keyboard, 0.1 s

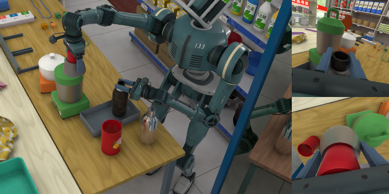R -210 1013 1291, 0 100 0, -54 0 84, 88. L -14 1179 1373, -94 0 33, 33 0 94, 35. Base. Camera 1384, 7 67 74, 100 -10 0

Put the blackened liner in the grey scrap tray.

R> x14 L> z24
